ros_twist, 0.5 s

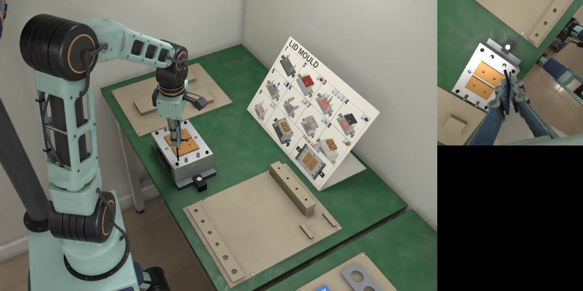R 293 265 180, 0 1 -100, -50 -87 -1, 4. Base. Camera 115 -566 1059, 23 64 -73, 94 -33 1

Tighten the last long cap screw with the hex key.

twist: {linear: {x: -0.012, y: -0.012, z: -0.004}, angular: {x: -0.02, y: -0.01, z: 0.05}}
gripper: {position: 0.000}
cmd_vel: {linear: {x: 0.000, y: 0.000}, angular: {z: 0.000}}
